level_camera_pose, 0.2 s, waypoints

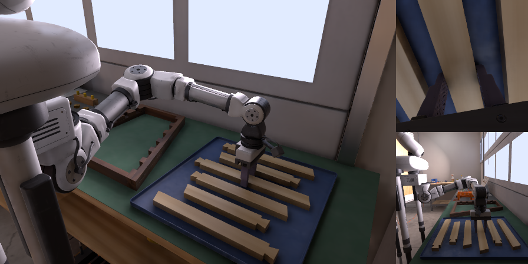R 161 505 708, 0 100 0, -56 0 -83, 40. Base. Camera 525, 1 44 90, 100 -2 0
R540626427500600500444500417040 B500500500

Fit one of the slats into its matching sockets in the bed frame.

R540626427500600500444500417028
